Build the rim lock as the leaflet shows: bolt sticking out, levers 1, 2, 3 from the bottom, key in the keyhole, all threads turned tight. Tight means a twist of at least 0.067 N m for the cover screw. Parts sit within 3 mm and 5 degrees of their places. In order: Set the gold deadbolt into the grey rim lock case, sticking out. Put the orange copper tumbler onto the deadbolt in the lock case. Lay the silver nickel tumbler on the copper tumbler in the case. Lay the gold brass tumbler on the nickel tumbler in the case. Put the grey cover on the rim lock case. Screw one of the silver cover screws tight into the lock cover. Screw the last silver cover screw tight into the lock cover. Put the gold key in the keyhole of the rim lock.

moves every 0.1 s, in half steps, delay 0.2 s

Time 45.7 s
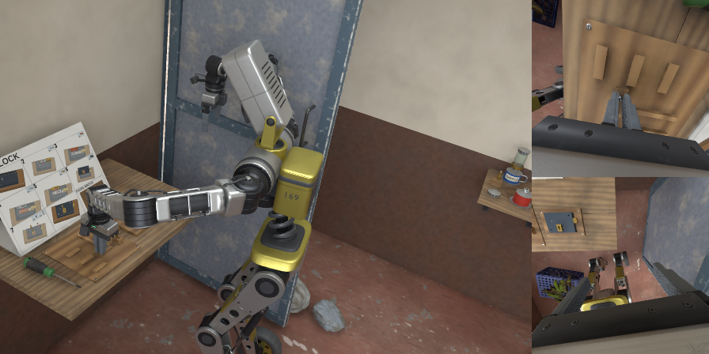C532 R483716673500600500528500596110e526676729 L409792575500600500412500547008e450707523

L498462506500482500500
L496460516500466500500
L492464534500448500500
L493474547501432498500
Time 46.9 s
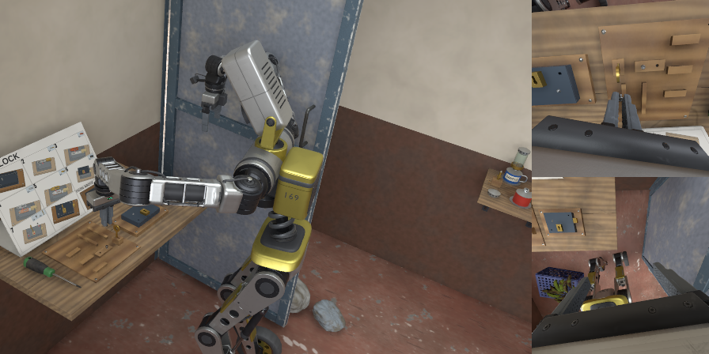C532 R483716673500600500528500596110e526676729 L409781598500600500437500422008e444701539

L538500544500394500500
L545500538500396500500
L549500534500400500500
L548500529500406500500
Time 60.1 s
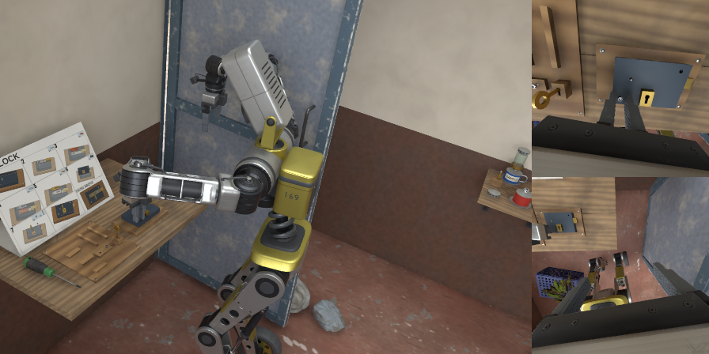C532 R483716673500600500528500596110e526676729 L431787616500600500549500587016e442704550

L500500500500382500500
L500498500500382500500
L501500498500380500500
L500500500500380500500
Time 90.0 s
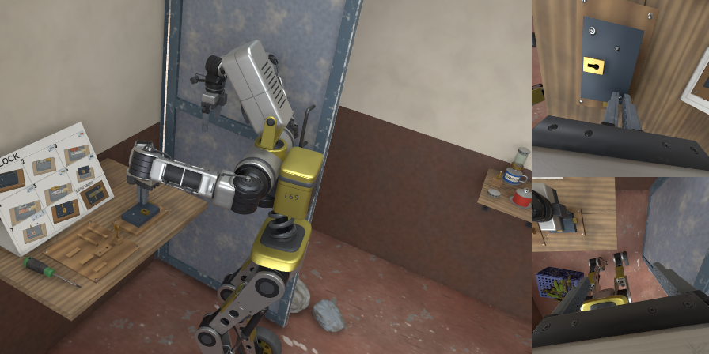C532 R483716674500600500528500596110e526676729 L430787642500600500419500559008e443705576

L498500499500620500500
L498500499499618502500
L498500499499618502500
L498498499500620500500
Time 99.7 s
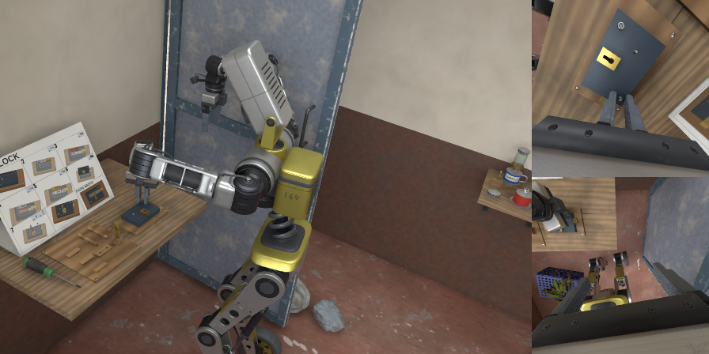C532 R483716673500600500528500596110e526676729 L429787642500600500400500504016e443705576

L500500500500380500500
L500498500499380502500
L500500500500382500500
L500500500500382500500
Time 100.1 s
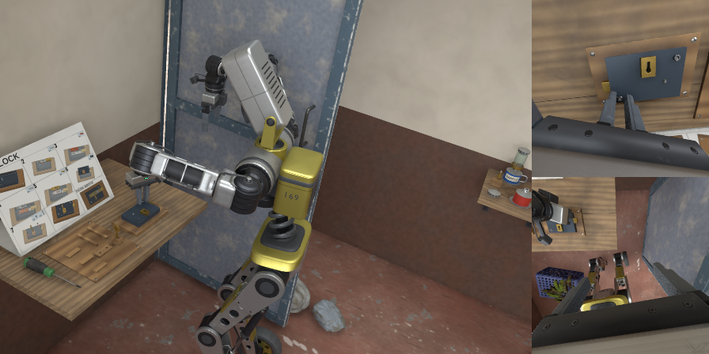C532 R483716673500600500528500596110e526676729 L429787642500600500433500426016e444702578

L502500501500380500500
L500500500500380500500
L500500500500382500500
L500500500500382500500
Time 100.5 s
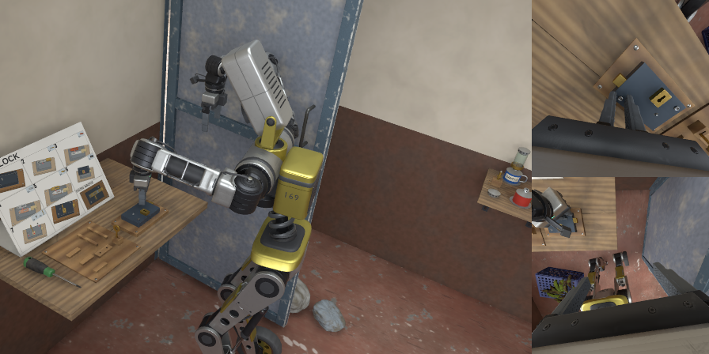C532 R483716673500600500528500596110e526676729 L430787642500600500515500401016e445699579

L500500500500390500500
L500498500500430500500
L501500498500474500500
hold
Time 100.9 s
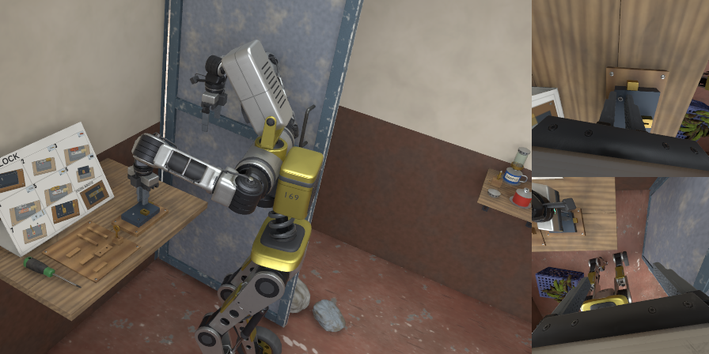C532 R483716673500600500528500596110e526676729 L430787642500600500584500446016e446696581

hold
L499500502500500500484
hold
L500500500
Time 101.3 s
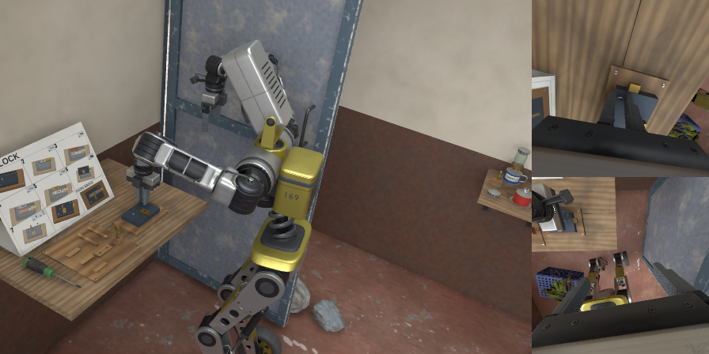C532 R483716673500600500528500596110e526676729 L430787641500600500590500457016e446695581

hold
L500500500500508500500
L500500500500548500500
L500500500500594500500
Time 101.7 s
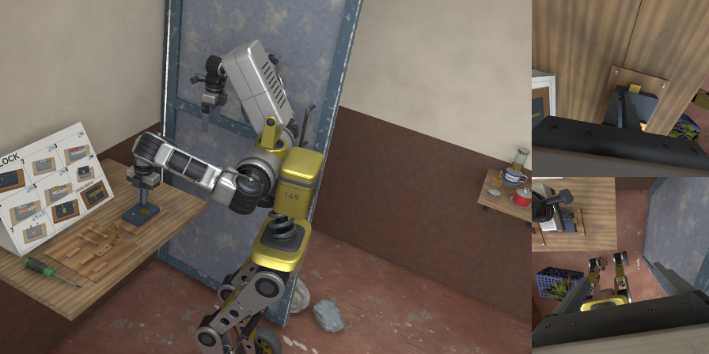C532 R483716673500600500528500596110e526676729 L430787641500600500590500456008e446695581

L500500500500614500500
L500500500500618500500e496512494
L500500500500620500500
L500500500500620500500
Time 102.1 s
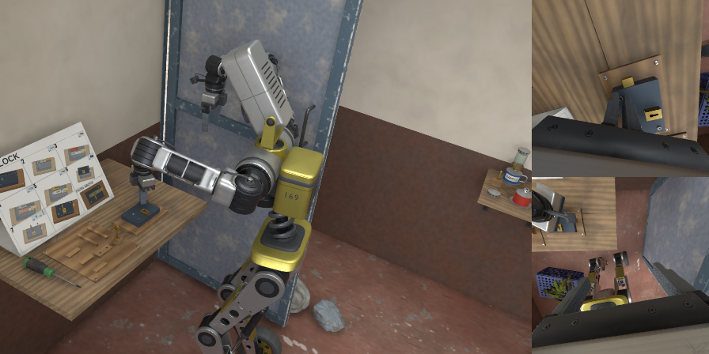C532 R482716673500600500528500596110e526676729 L430787641500600500543500410008e445698580

L500500500500618500500
L500500500500618500500
L500500500500620500500
L500500500500620500500
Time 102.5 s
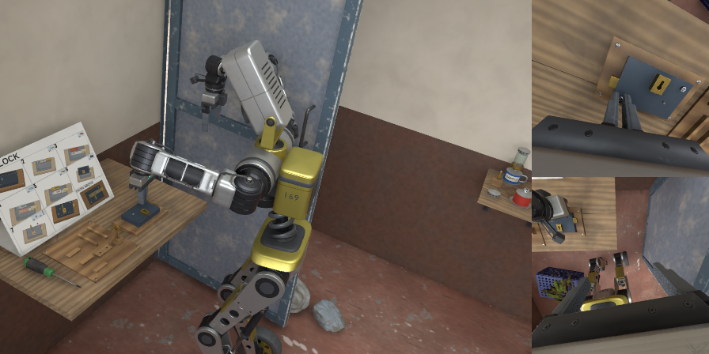C532 R482716673500600500528500596110e526676729 L430787642500600500458500409008e444701578

L500500500500618500500
L500500500500618500500e499506497
L500500500500620500500
L500500500500620500500
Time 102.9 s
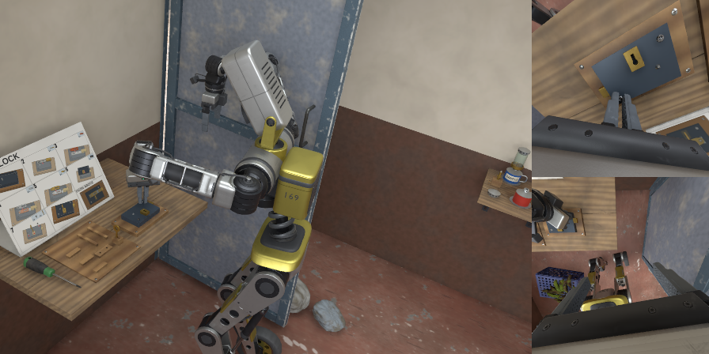C532 R483716673500600500528500596110e526676729 L430787642500600500403500475008e444704577

L500500500500618500500
L500500500500618500500
L500500500500618500500
L500500500500620500500
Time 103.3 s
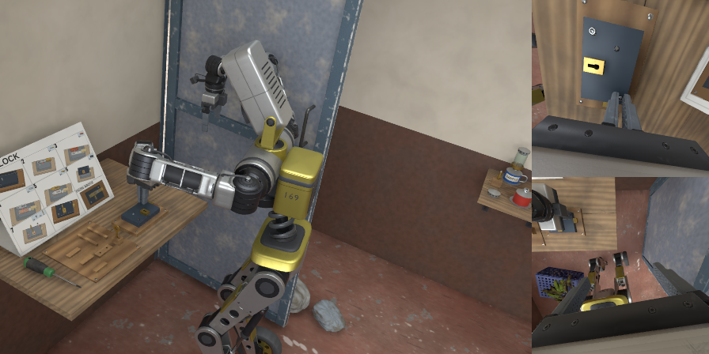C532 R483716673500600500528500596110e526676729 L430787642500600500419500559008e443706576

L500500500500620500500e500504496
L500500500500620500500
L500500500500618500500
L500500500500618500500
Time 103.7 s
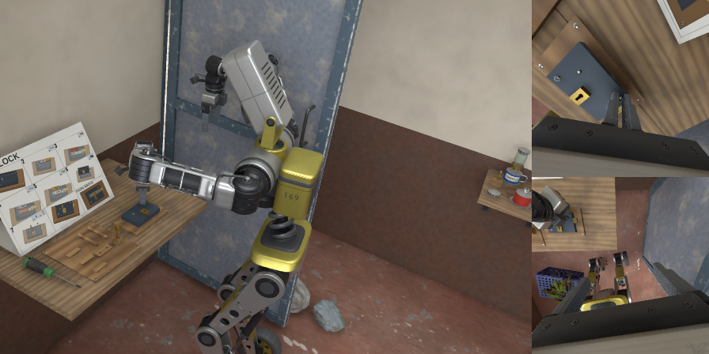C532 R483716673500600500528500596110e526676729 L430787642500600500494500600008e443708575

L500500500500620500500
L500500500500612500500e500500500
L500500500500570500500
L500500500500526500500
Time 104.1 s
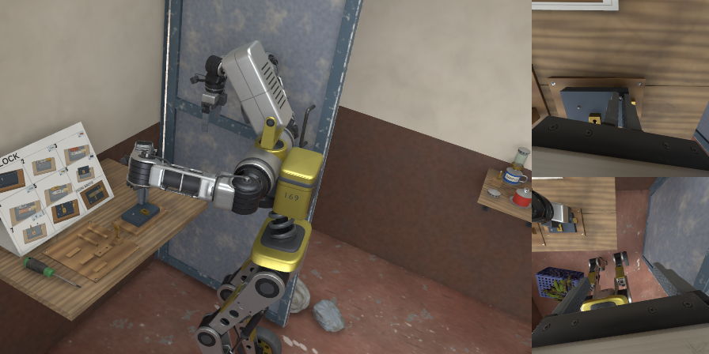C532 R482716673500600500528500596110e526676729 L430787641500600500573500569008e443710574

hold
hold
L500500500500500500510
L500500500500500500508
hold
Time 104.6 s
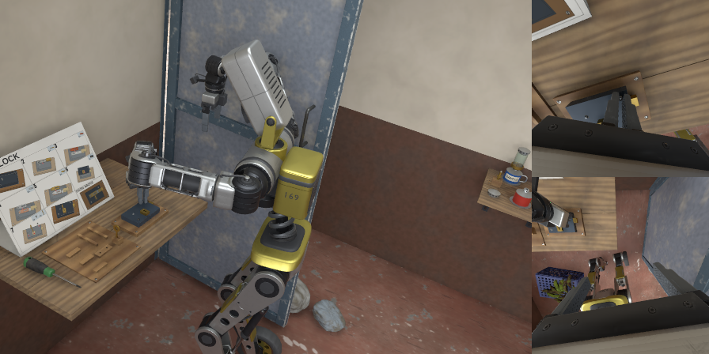C532 R483716673500600500528500596110e526676729 L430787641500600500585500552008e443709574

hold
L500500500500492500500
L500500500500450500500
L500500500500406500500
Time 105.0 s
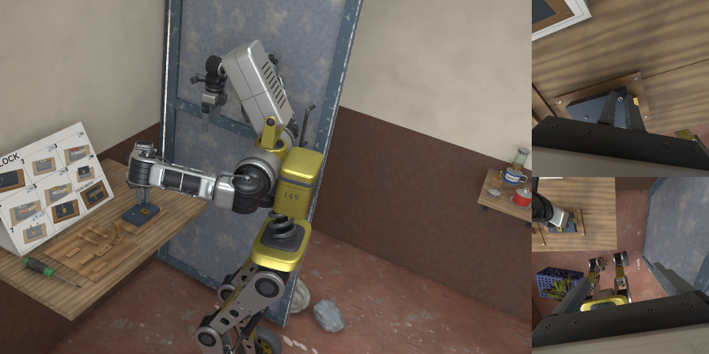C532 R483716673500600500528500596110e526676729 L430787641500600500586500552016e443709574

L500500500500386500500
L500498500500382500500
L500498500500380500500e501490503
L500500500500380500500
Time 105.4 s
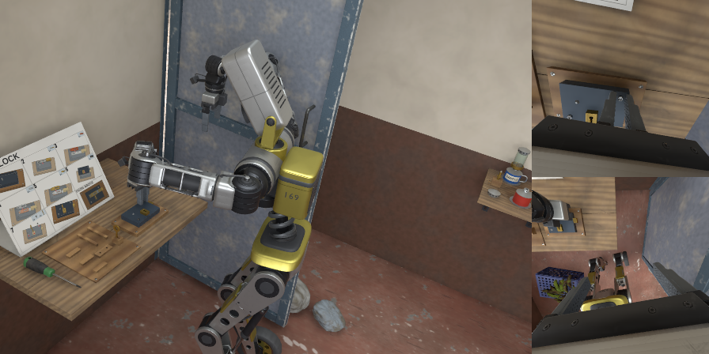C532 R483716673500600500528500596110e526676729 L430787641500600500544500590016e443709574

L500502500500382500500
L500500500500382500500
L500498500500380500500e502484505
L500500500500380500500
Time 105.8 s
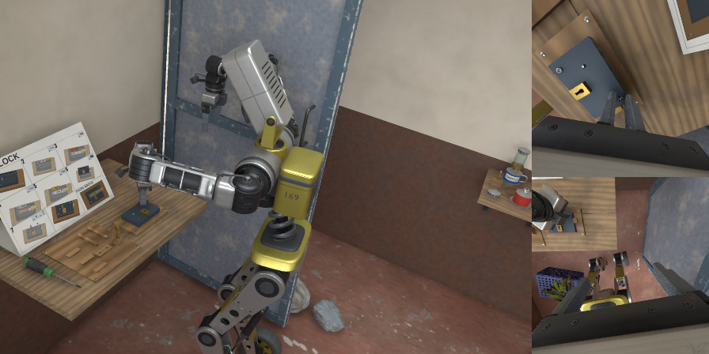C532 R483716673500600500528500596110e526676729 L430787641500600500459500591016e443707575

L500500500500382500500
L500500500500382500500
L500500500500382500500
L500500500500380500500
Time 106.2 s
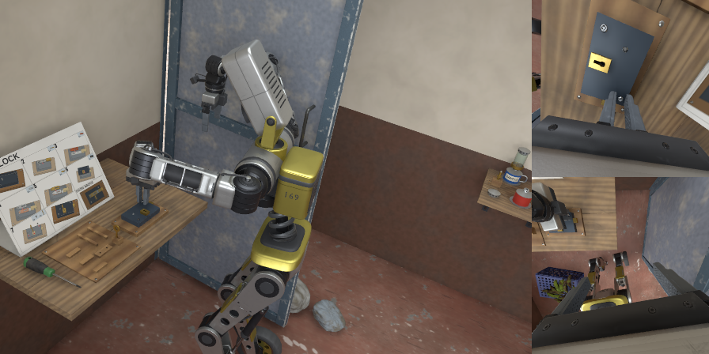C532 R483716673500600500528500596110e526676729 L430787641500600500403500526016e443705576

L500500500500380500500
L500500500499382502500e504482510
L502500501500382500500
L500498500500380500500
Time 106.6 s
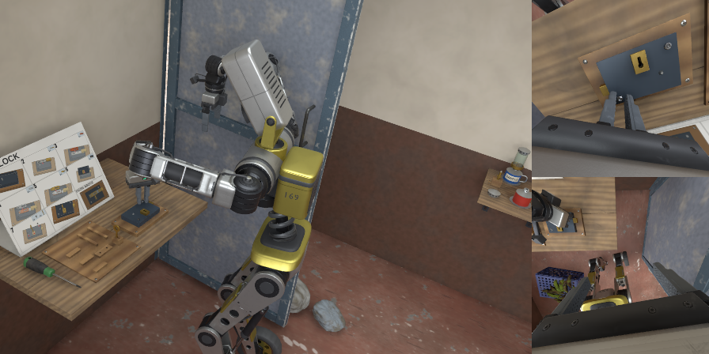C532 R483716673500600500528500596110e526676729 L430787641500600500419500442016e444704577

L500500500500380500500
L500500500500382500500
L500500500500382500500
L500500500500380500500
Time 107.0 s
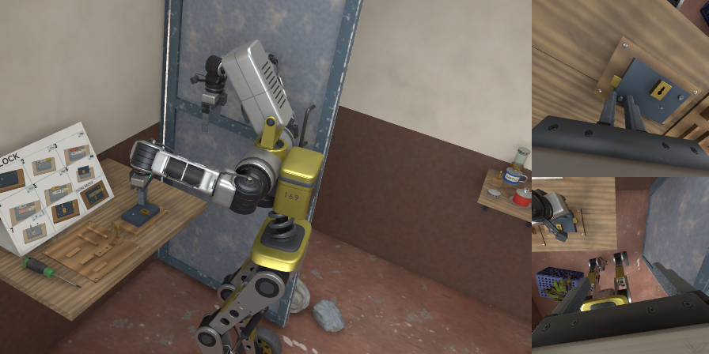C532 R482716673500600500528500596110e526676729 L430787641500600500493500400016e444700579

L500500500500380500500e508478517
L500500500500390500500
L500498500500430500500
hold
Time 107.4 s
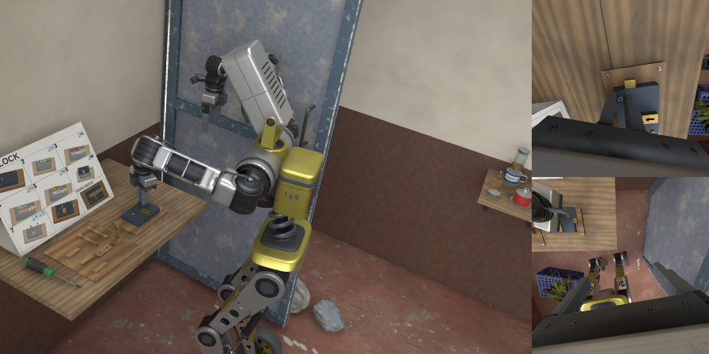C532 R482716673500600500528500596110e526676729 L430787641500600500573500431016e446697581

L498500499500496500500
hold
L500500500500500500484
hold
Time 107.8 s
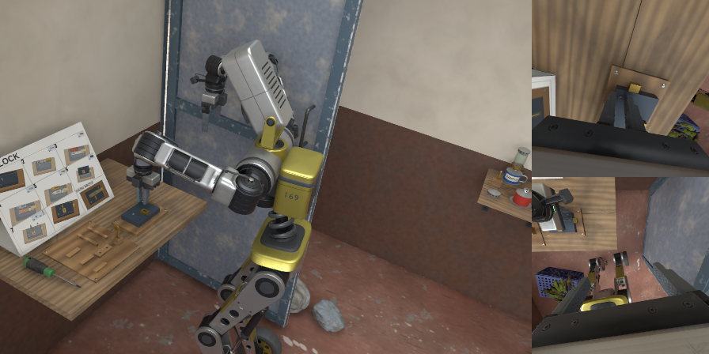C532 R483716673500600500528500596110e526676729 L429787641500600500590500457016e446695582

hold
hold
L500500500500508500500
L500500500500550500500
L500500500500594500500
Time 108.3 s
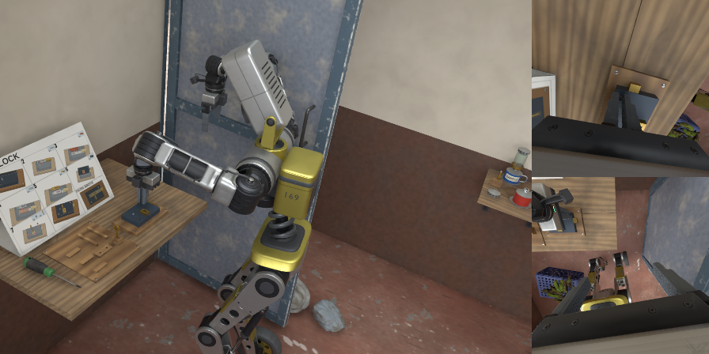C532 R483716673500600500528500596110e526676729 L430787641500600500590500457007e446695582

L500500500500614500500
L500500500500618500500
L500500500500618500500
L500500500500618500500
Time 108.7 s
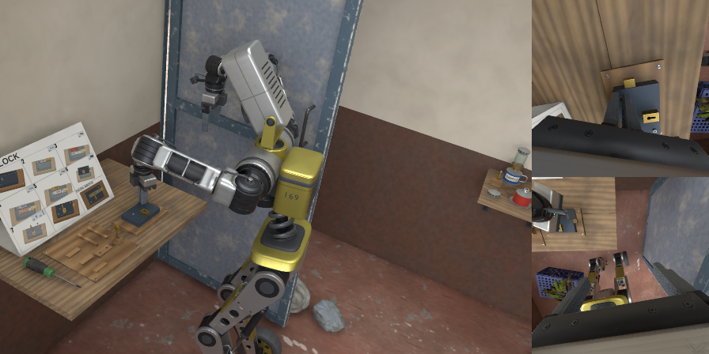C532 R482716673500600500528500596110e526676729 L430787641500600500553500415007e445698580

L500500500500620500500
L500500500500620500500
L500500500500620500500
L500500500500618500500
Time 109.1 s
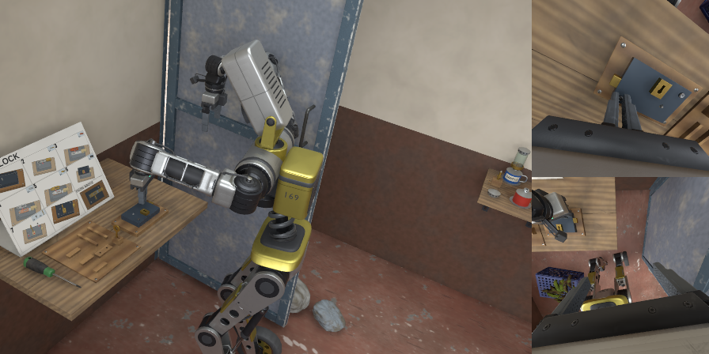C532 R483716673500600500528500596110e526676729 L430787642500600500468500405007e444701578

L500500500500618500500e499506497
L500500500500620500500
L500500500500620500500
L500500500500618500500
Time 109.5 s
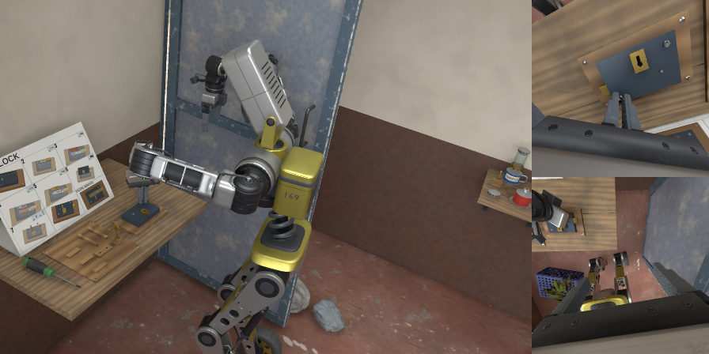C532 R483716673500600500528500596110e526676729 L430787642500600500407500464007e444704577

L500500500500618500500
L500500500500620500500
L500500500500620500500
L500500500500618500500e500504496
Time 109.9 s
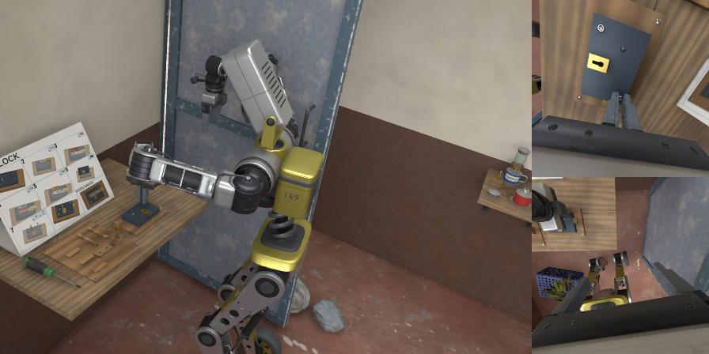C532 R483716673500600500528500596110e526676729 L430787642500600500413500549007e443706576

L500500500500618500500
L500500500500620500500
L500500500500620500500
L500500500500620500500
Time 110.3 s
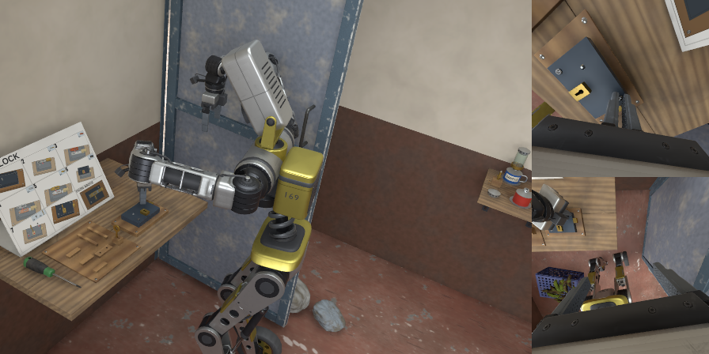C532 R483716673500600500528500596110e526676729 L430787642500600500483500598007e443708575

L500500500500618500500
L500500500500610500500e498502499
L500500500500570500500
L500500500500526500500
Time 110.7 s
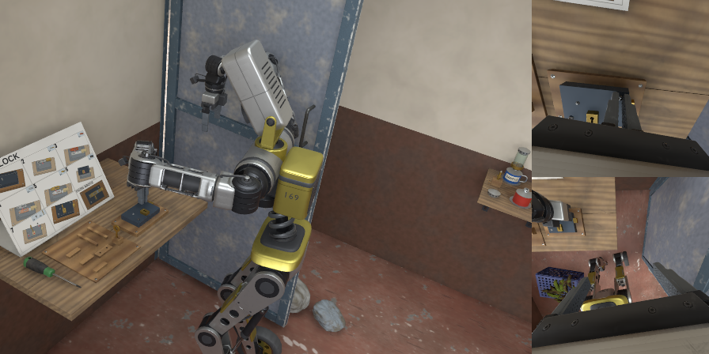C532 R482716673500600500528500596110e526676729 L430787641500600500565500576007e443710574

hold
L500500500500500500500
L500500500500500500510
L500500500500500500509
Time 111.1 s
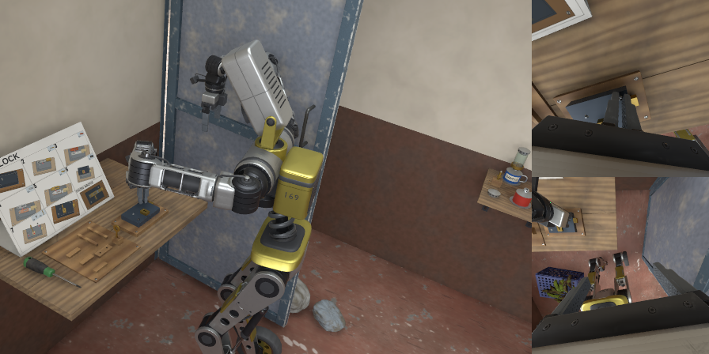C532 R483716673500600500528500596110e526676729 L430787641500600500585500552007e443710574

hold
hold
L500500500500492500500
L500500500500452500500
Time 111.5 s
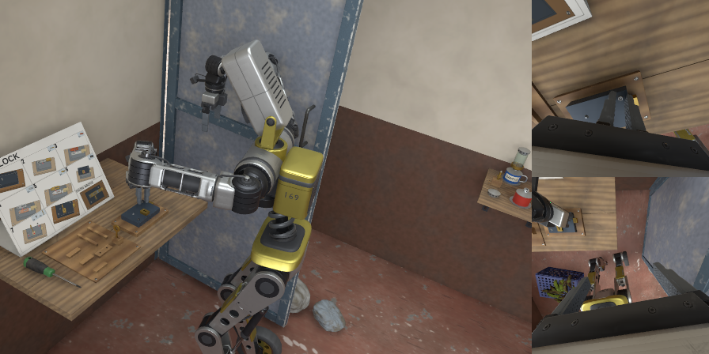C532 R483716673500600500528500596110e526676729 L430787641500600500585500552016e443710574

L500500500500408500500
L500500500500386500500e501490507
L500500500500380500500
L500500500500380500500
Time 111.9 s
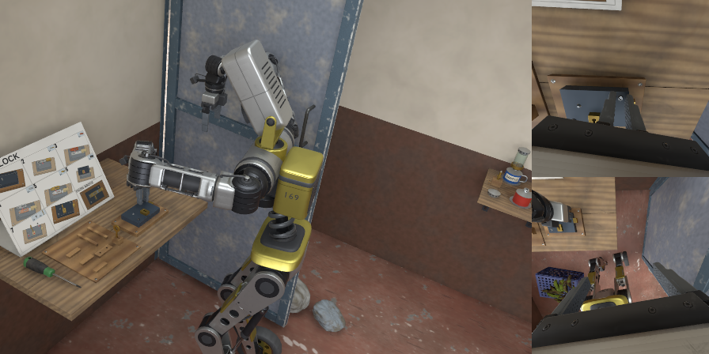C532 R483716673500600500528500596110e526676729 L430787641500600500554500584016e443710574

L500500500500382500500
L500500500500382500500
L500500500500380500500
L500500500500380500500
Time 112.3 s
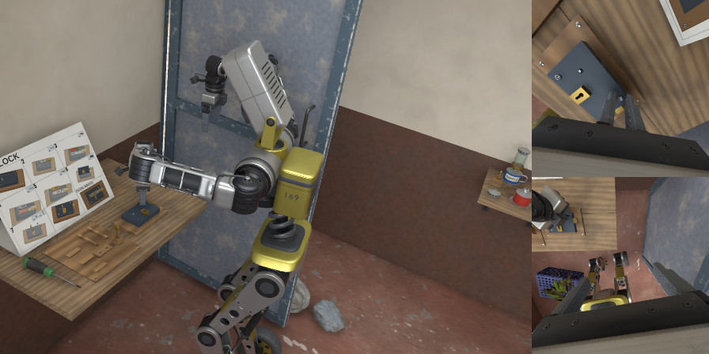C532 R483716673500600500528500596110e526676729 L430787641500600500469500595016e443708575

L499500502500380500500e503484503
L500500500500382500500
L500500500500382500500
L500500500500380500500
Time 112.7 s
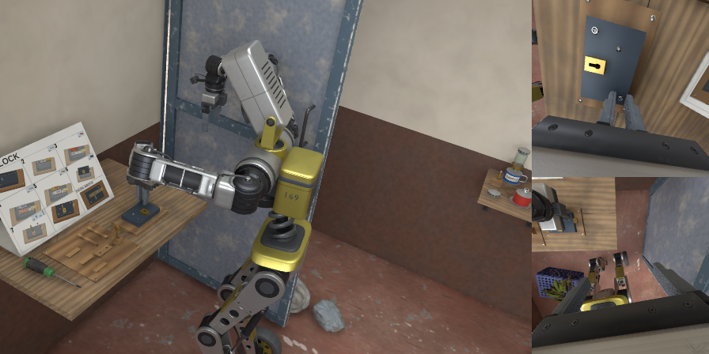C532 R482716673500600500528500596110e526676729 L430787642500600500407500536016e443706576

L500498500500380500500
L500500500500382500500
L500500500499382502500
L500500500499380502500e504482510
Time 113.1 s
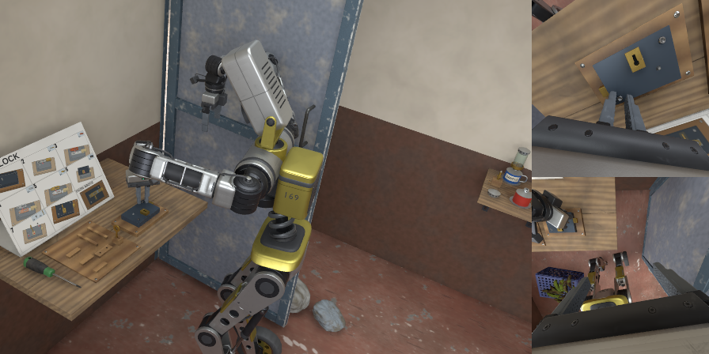C532 R483716673500600500528500596110e526676729 L430787641500600500413500451016e444704577

L502500501500380500500
L500500500500382500500
L498500499500382500500
L500500500500380500500
